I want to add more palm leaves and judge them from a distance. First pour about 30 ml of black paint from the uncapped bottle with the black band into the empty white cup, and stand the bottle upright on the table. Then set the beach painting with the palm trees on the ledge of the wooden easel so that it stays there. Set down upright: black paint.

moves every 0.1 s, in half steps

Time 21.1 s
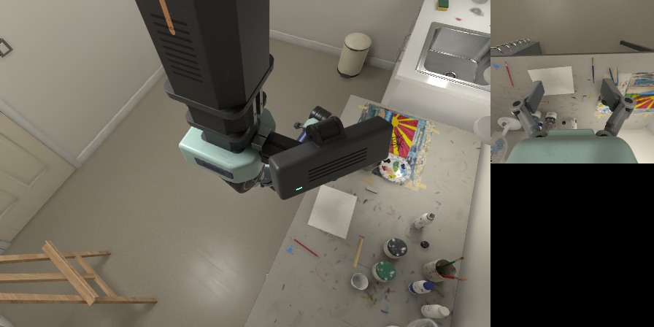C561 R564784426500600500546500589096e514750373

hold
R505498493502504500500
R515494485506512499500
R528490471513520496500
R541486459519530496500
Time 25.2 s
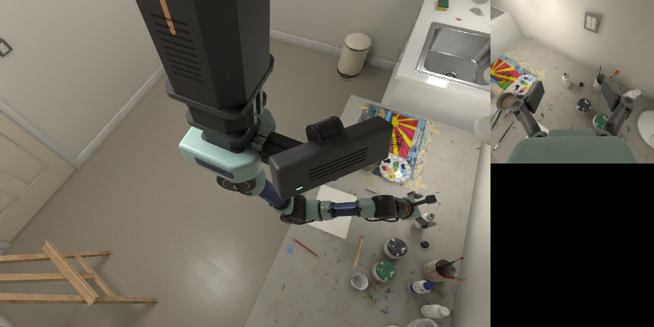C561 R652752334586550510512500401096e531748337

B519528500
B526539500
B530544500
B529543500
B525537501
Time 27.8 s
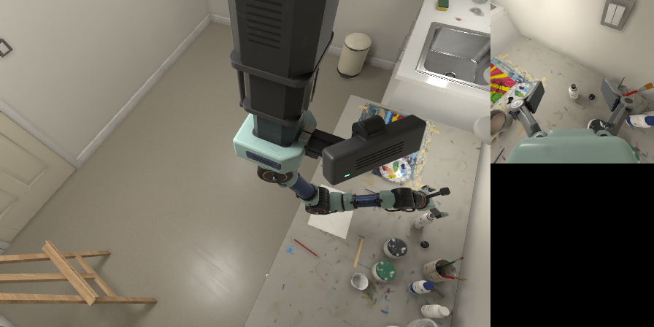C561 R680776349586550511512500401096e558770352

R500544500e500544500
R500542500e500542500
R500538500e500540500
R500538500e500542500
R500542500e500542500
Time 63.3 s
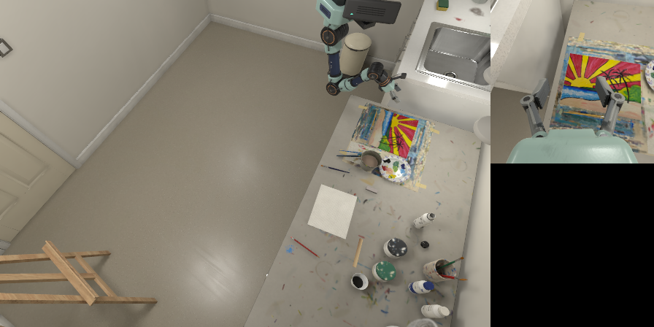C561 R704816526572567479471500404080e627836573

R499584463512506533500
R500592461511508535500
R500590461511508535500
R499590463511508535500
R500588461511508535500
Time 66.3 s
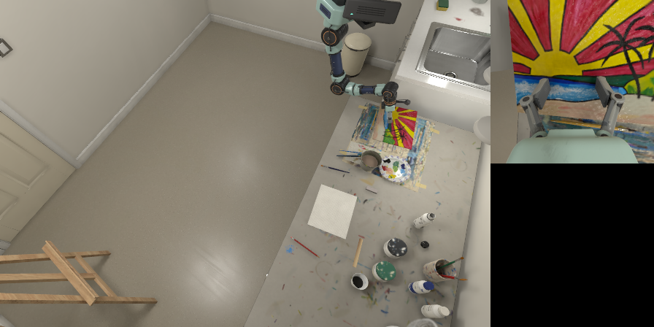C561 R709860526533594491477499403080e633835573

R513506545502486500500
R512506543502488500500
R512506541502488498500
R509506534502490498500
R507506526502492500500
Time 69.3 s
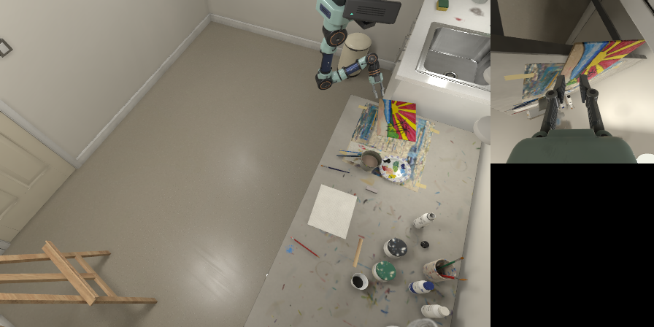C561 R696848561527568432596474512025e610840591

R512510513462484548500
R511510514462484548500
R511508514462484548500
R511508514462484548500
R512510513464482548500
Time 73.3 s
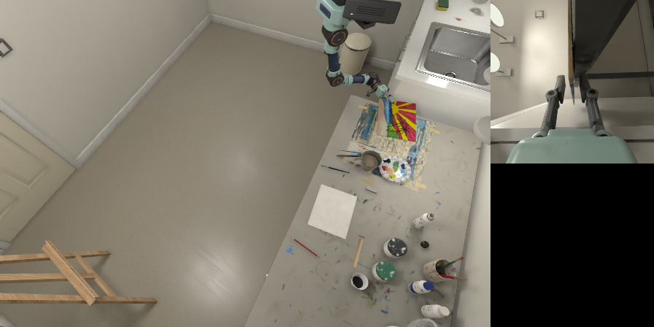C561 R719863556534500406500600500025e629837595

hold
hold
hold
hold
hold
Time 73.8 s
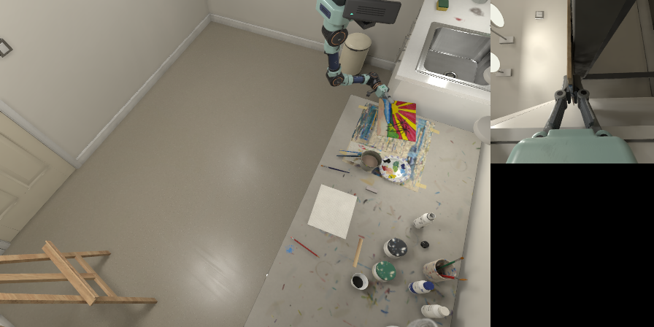C561 R719863556533500406500600500003e629837595

hold
R500482500
R500466500
R493454503
R482446509
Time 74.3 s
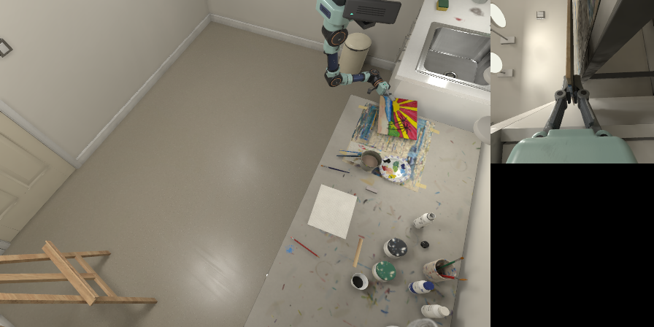C561 R718855557533501406500600501003e626838595

R466436516
R451428521
R441428511496508499500
R436428495496514499500
R436430475496522497500
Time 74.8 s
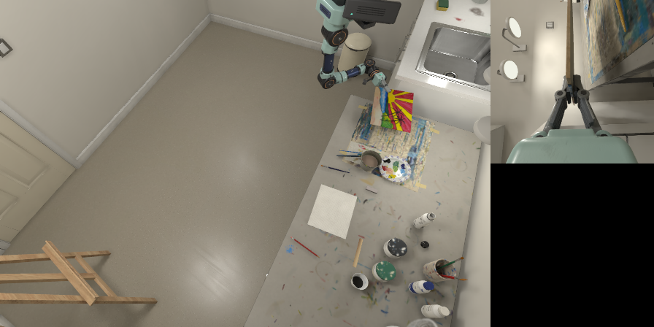C561 R704837559528502404500600502003e615839593

R432436460496528499500
R432440454496530499500
R432442454498530500500
R432442454498530500500
R432440452496530499500
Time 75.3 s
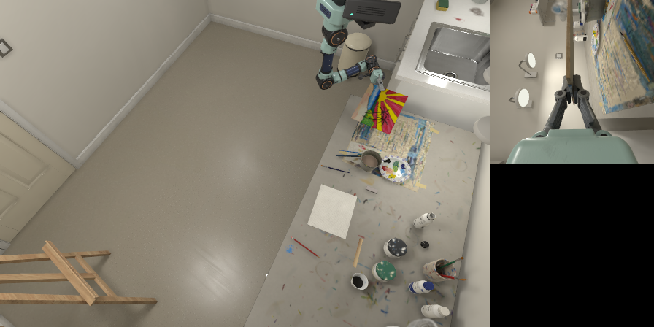C561 R685821547502502400501600502003e612840591

R434440452496530501500
R434442454498530502500
R432440454498532500500
R435442457496530499500
R437444457496530501500
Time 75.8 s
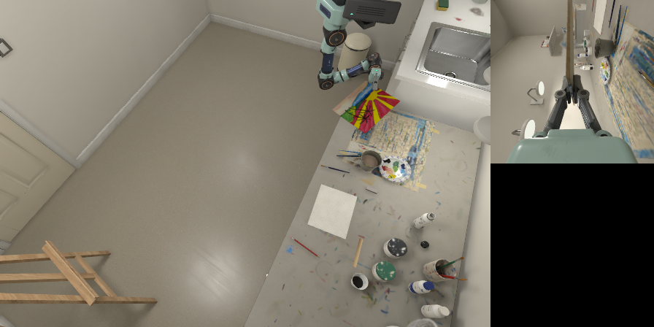C561 R668806535475501403501600501003e613840591

R442450462498526502500
R457460469498520502500
R471474480498514502500
R487488491
R495494497
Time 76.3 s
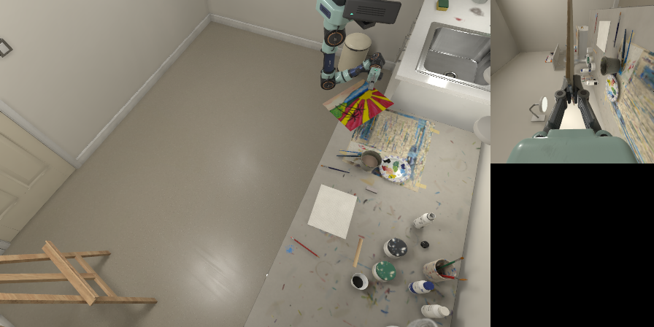C561 R659799529463501407501600501003e617839590

hold
hold
R502500500 B500499499
B503494495
B509484486
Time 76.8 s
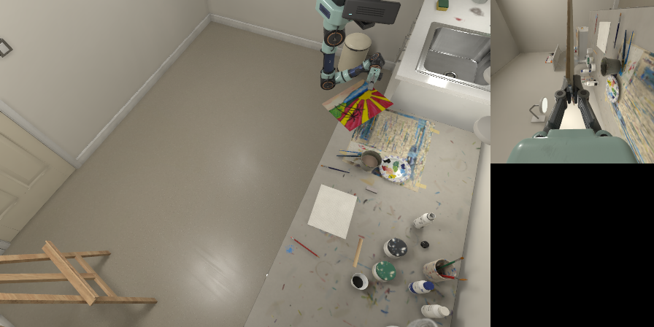C561 R658799528462501408501600501003e616839589

R497500495498500502500 B516472476
B521461466
B525452458
B528446453
B529444451
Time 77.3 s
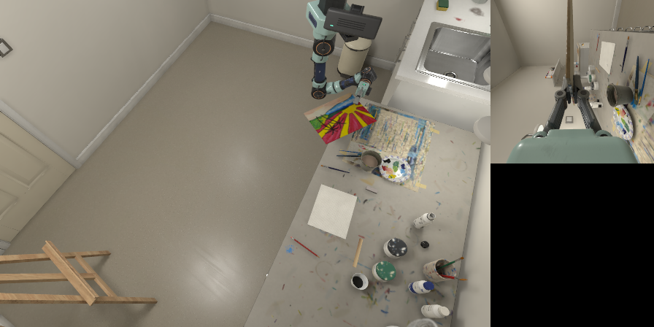C561 R634799504451500413500600500003e600839571

B530443450
B529444451
B526449456
B522456462
B518465469
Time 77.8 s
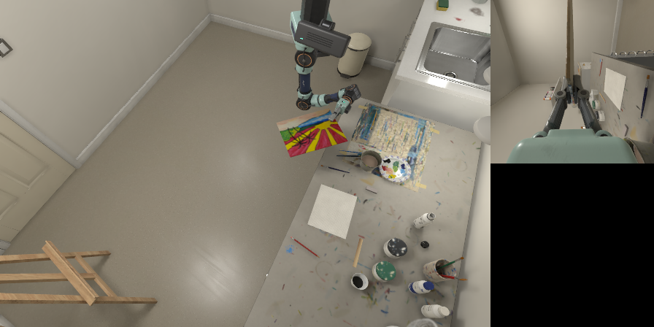C561 R594799476436500423500600500003e575839549

B513476479
B507488489
B504495494
B509493490
B518484481
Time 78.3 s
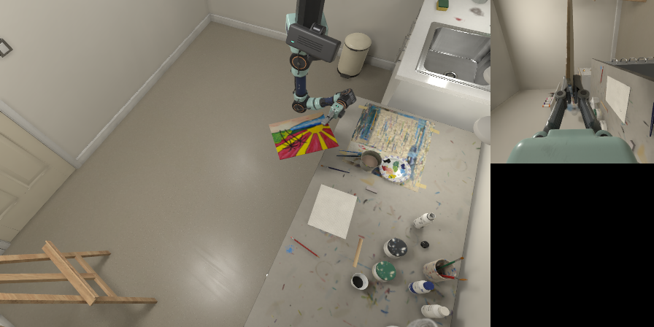C561 R587799472433501426501600500003e568839543

B528474471
B536466462
B542460456
R498498498 B546456451
B547454449
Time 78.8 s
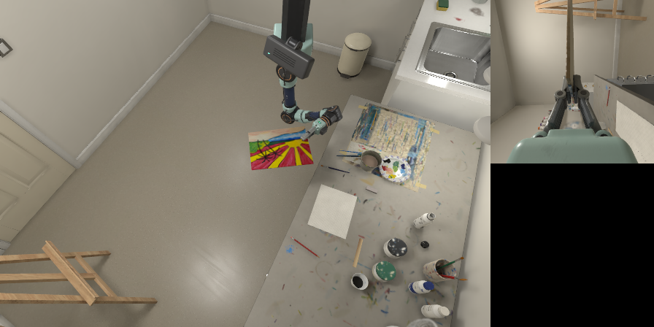C561 R553798446422500438500600500003e549839523

B546455450
B545456452
B541461456
B535467462
B527474470
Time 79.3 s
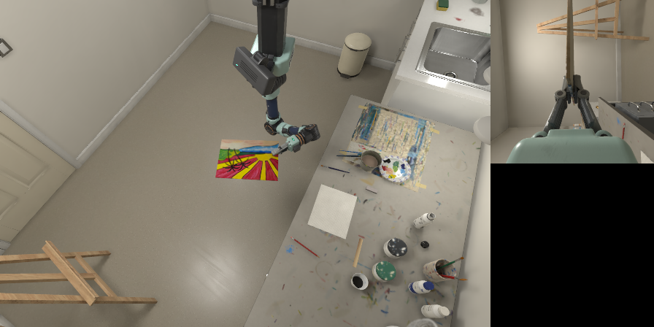C561 R519798428413500450500600500003e524839503

B518482480
B509492490
B506497495
B512496490
B524491479
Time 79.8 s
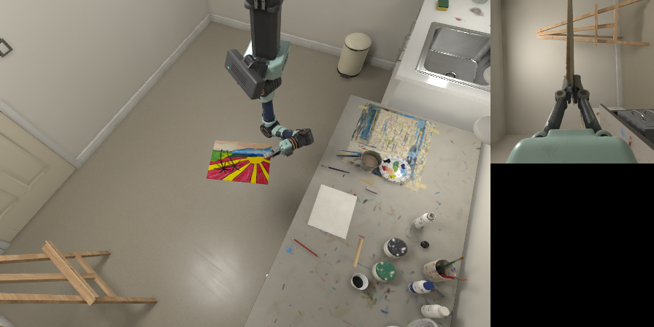C561 R509799424411501454501600500003e516839498

B537486469
B548481461
B554478455
B558476451
B560475450
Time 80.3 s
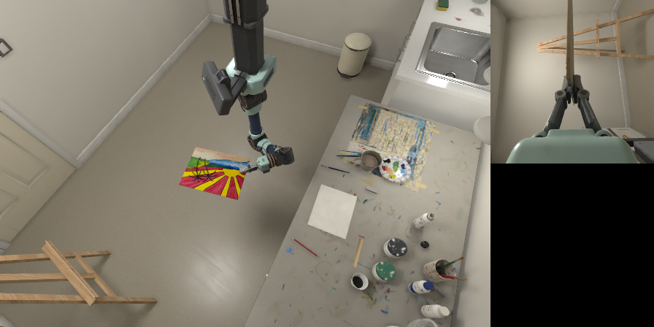C561 R475798403405500470500600500003e497839477

B559476451
B555478453
R502500502500500502500 B550480457
B542483464
B532487473
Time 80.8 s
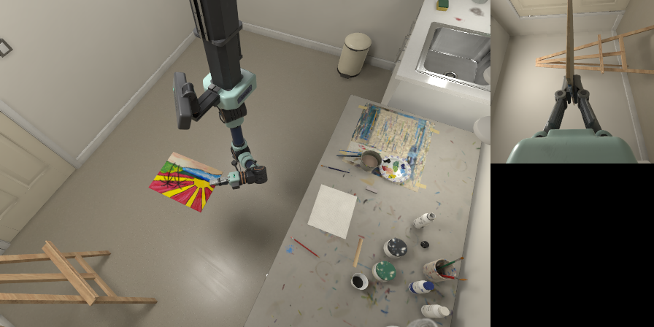C561 R442798390401500484500600499003e473839458

B520492483
B509497492
B508499494
B517500487
B531500477
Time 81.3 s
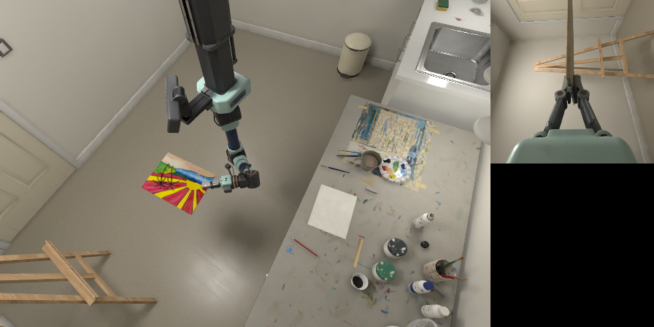C561 R431799385401500489500600500003e465839452

B544499468
B554498460
B560497455
B564496453
B565496452
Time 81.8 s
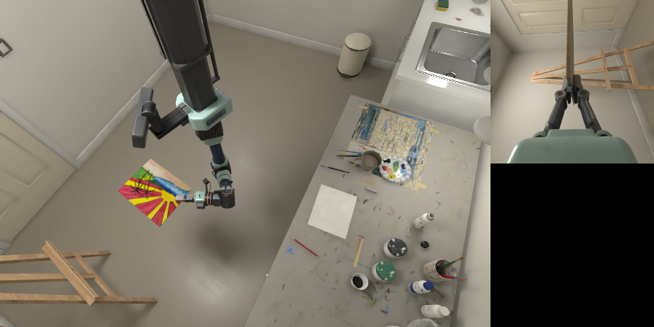C561 R399799369400500505500600500003e445839432

B564497452
B558497456
B550498463
B541498469
B529499478
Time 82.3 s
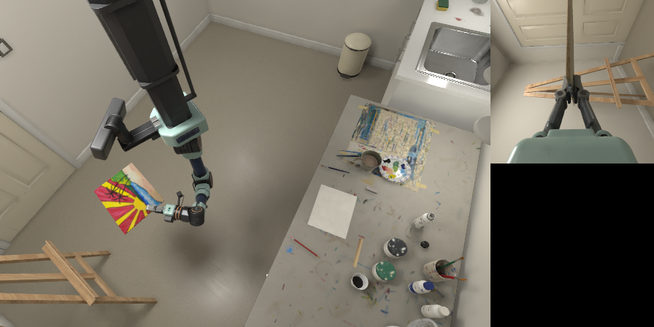C561 R367798359402500519500600499003e421839414

B515499489
B507501495
R504500501 B510504491
B522508481
B535512471
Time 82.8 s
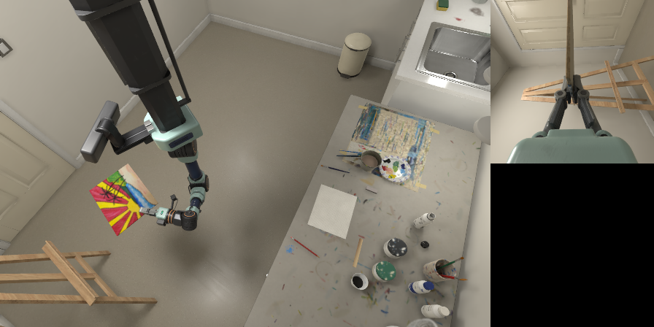C561 R361799357403500523500600500003e414839408

B547515462
B556517455
B560518451
B564519448
B561518450
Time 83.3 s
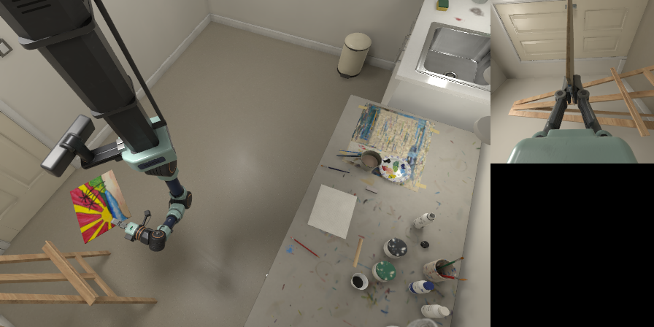C561 R326798343409500540500600499003e392839386

B558517453
B553515456
B545513463
B533510472
B522508481
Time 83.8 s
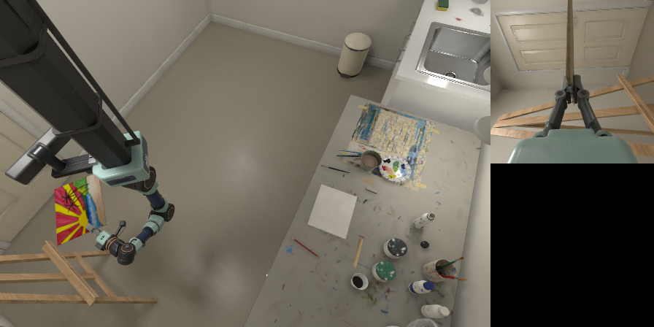C561 R300798338415500553500600500003e369839370

B510504491
hold
hold
hold
hold
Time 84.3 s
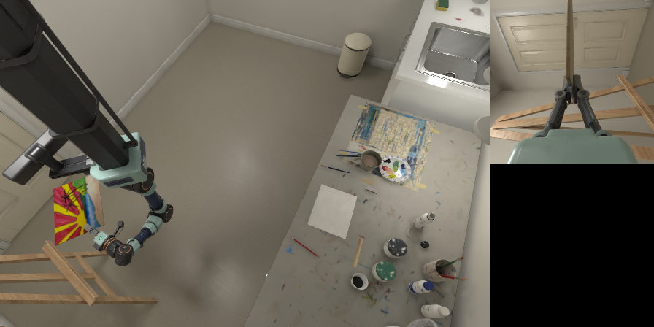C561 R299798338415500553500600500003e367839369

hold
hold
R500502500
R500512500e500514500
R500528500e500530498
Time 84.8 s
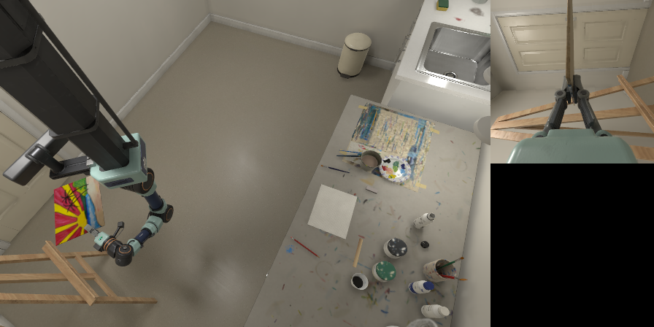C561 R299801338415500553500600500003e367840369

R500544500e500542500
R500554500e501544506
R500552500e501544504
R500546500e500544502
R500542500e500544500
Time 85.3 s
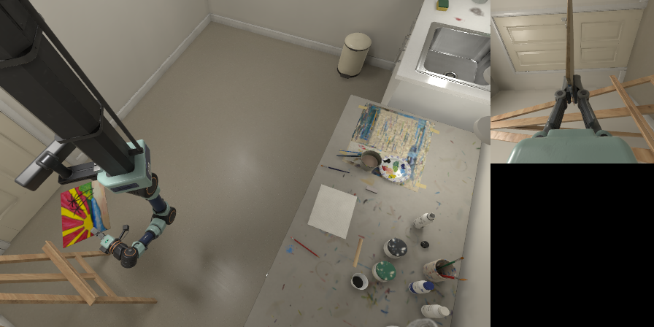C561 R299814338415500553500600499003e367852370

R500544500e500544500
R500542500e500542500
R500540500e500542498
R500528500e497542493
R500514500e497526493
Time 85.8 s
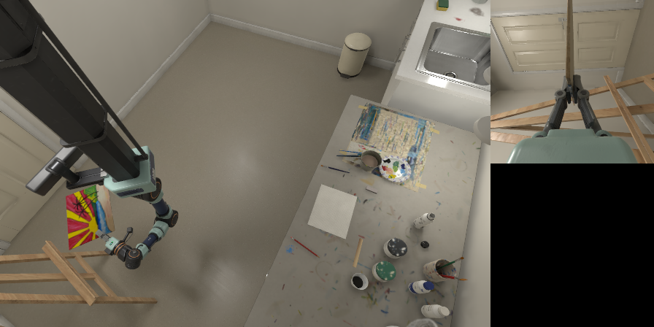C561 R299824338415500553500600500003e367863369

hold
hold
hold
hold
R493498496497500505500
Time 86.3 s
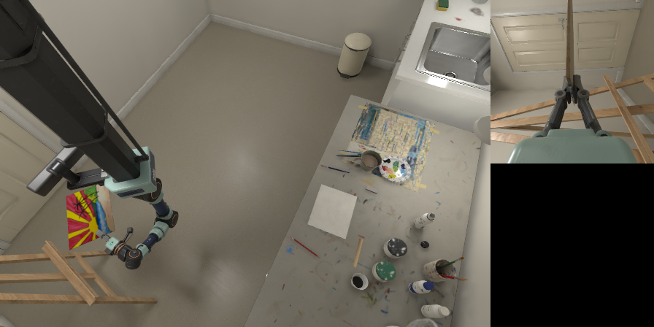C561 R299823338415500553500600499003e367864369

R485496491490500508500
R474494485483500515500
R467494479480500518500
R464494477477500522500
R462492476473500523500
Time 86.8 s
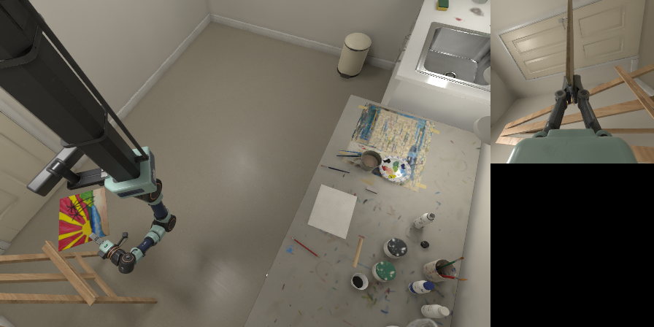C561 R292822334416498554487598483003e364864363

R462492476473500523500
R462492476473500523500
R462492476473500523500
R462492474473498523500
R462492474473498523500
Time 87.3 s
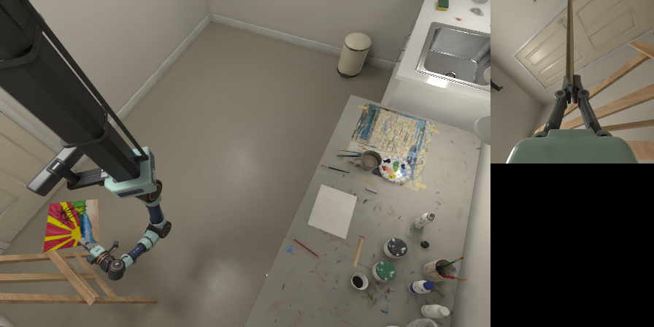C561 R281820327417494555466583457003e359861355

R462494476473500523500
R460492476473500523500
R462492476473500521500
R462492476473500523500
R462492476473500523500
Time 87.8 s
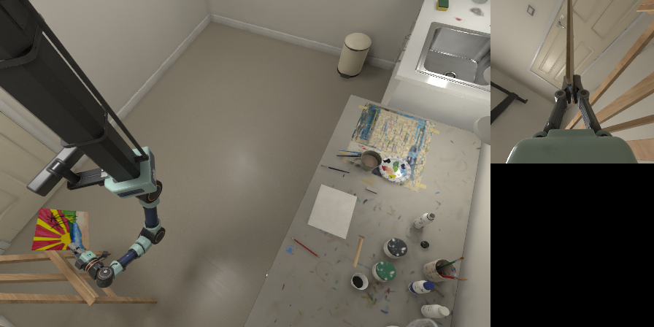C561 R271818320419492558450560438003e352858347

R460492474473500523500
R460492474473500523500
R462492476473498523500
R462492476473498523500
R462494476473500521500
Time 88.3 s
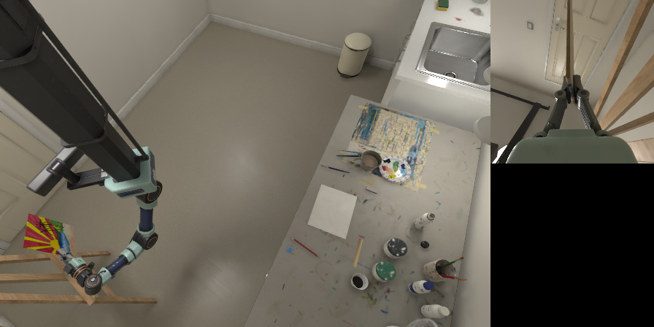C561 R260816314421491560440531426003e345853339

R460494474473500523500
R452496462473500521500
R445502450476500520500
R437510435485500513500
R437516426495498505500
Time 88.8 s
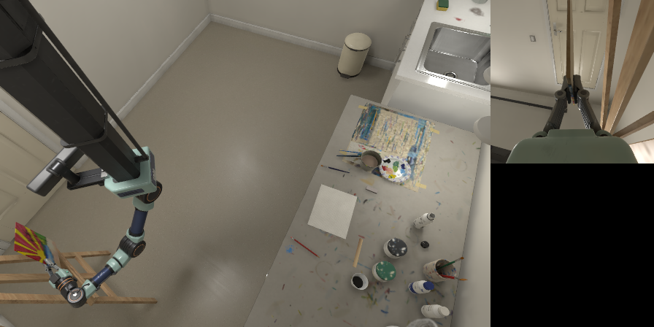C561 R246817301423490563436505423003e335842327

R446520434
R459522449
R475528471500498500500
R491532486
R498534498
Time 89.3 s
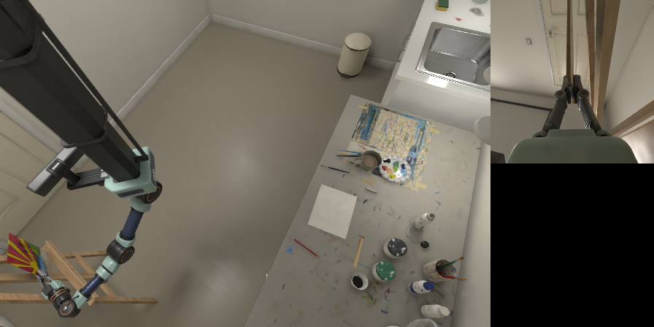C561 R238824292422491562437505422003e328829318

R502534498
R509532494497500493500
R519532487490500488500
R524534482487502485500
R526540483485502481500
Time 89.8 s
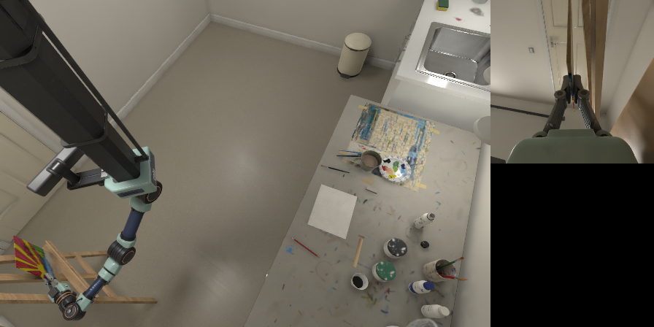C561 R242832289422498563437505422003e329828316

R524538482484502478500
R523538484484502478500
R523540484482502478500
R522540484482502478500
R521542486484502478500
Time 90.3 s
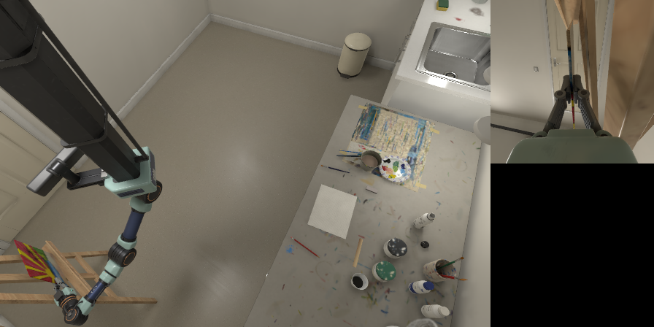C561 R249843284425522562437505423003e331827314

R521542488484500478500
R518542489484500478500
R516542489482502478500
R514538491483502480500
R509530494487502485500
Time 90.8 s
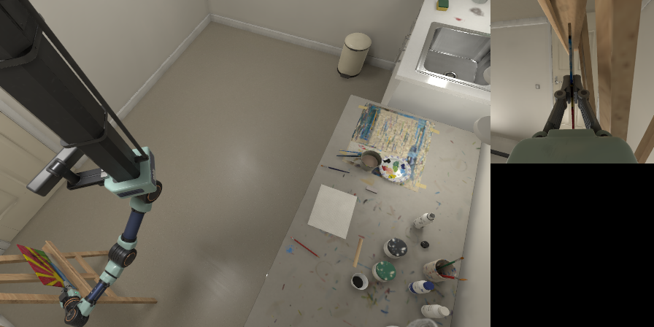C561 R253854282430541559437505422003e332827313

R507520497492500490500
R500506498495500493500
hold
R500500500
hold
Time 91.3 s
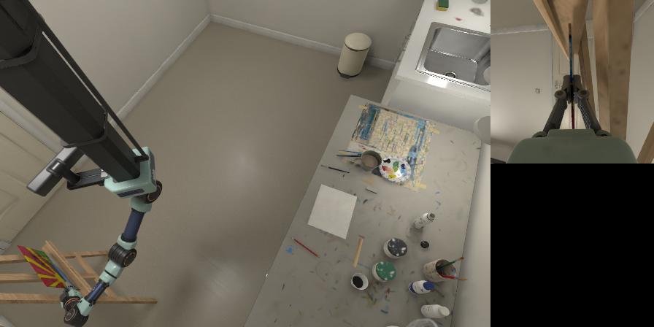C561 R253855281432544558437505422003e332827314

R502506500
R502510498
R502510498
R502510498
R504510499
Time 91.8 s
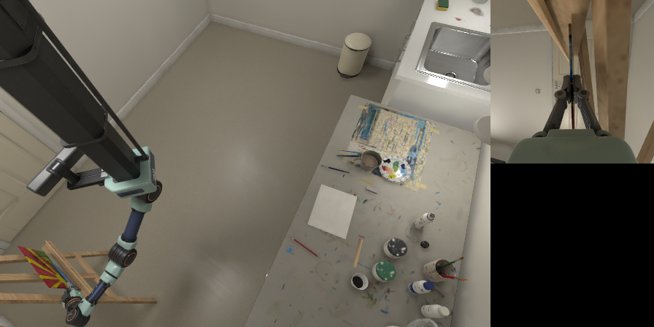C561 R254857281432544558437505422003e332827313

R504512499
R504512499
R502510498496502497500
R502510498
R504510499
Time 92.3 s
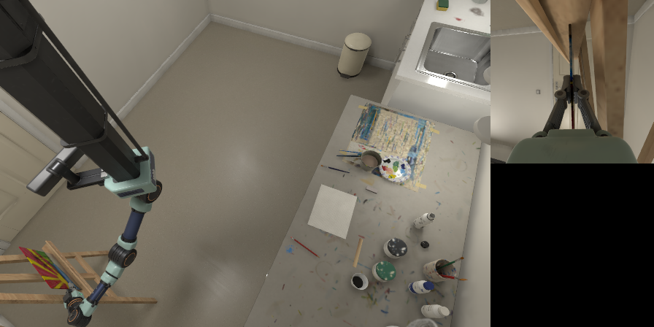C561 R255859281432544558437505422003e332826313

R502500500500500500500
R502500502498500498500
hold
hold
hold
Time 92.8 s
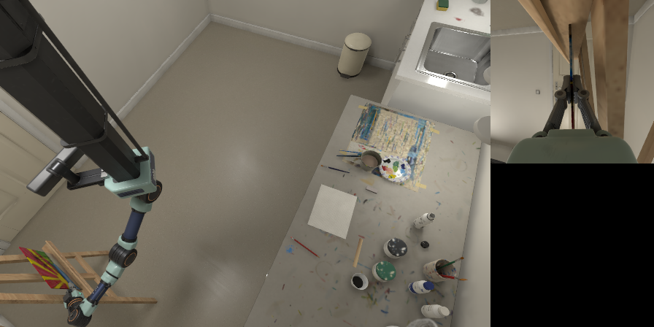C561 R255859281432545558437505422003e333827313

hold
R505498505498500498534
R508496510497496495500
R507498507497492495500
R502500500498488498500
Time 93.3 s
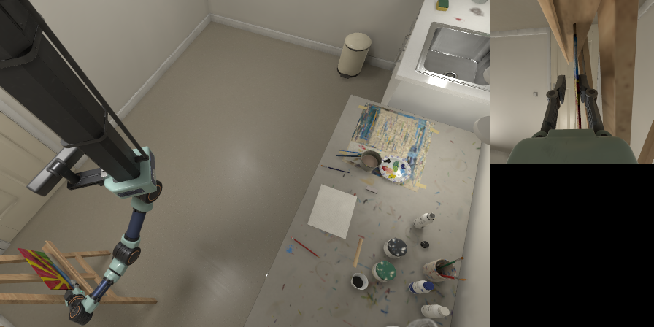C561 R256859282430547554441505419030e334832316

R499500496498486500500
R501502496498484500500
R502502498498484498500
R502502498500486498500
R498502498500484500500
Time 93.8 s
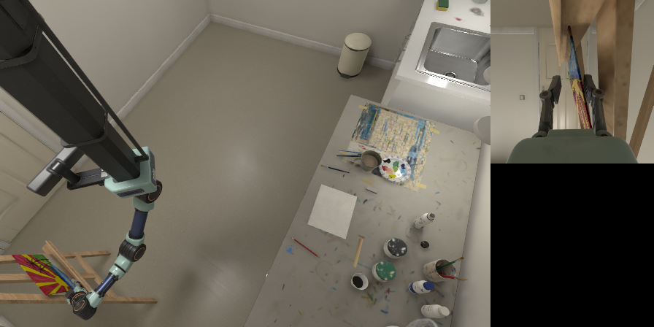C561 R256859281424549543453505412040e337838321

R500502498498484500500
R500502498498486498500
R501502496498486498500
R501500496498484500500
R503500495498486500500
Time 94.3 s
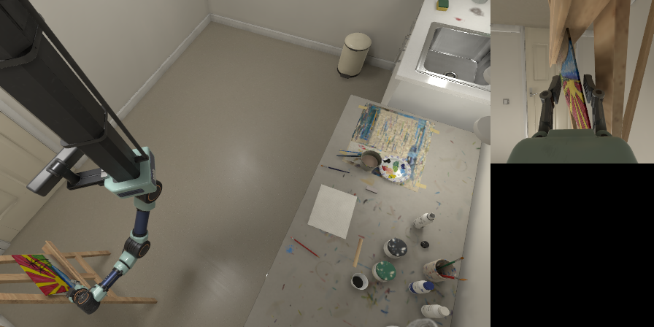C561 R256859280420550533464504407040e340844327

R513498488498488500500
R520494482498492500500
R528492481
R535490487
R550482494
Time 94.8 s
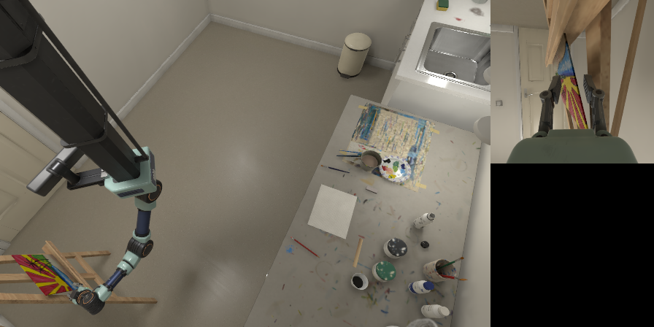C561 R263857276418551527470503405040e344845327

R565474503502500500500
R572466516507498505500
R572460528512498513500
R570454540517498520500
R562452547520496524500
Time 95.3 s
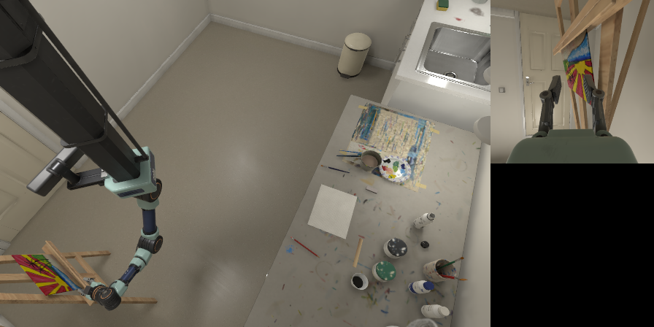C561 R282847283413540528473508404040e354852332

R558454548521496527500
R550458545520498524500
R537468532515500517500
R524478521510500512500
R512488511505500507500
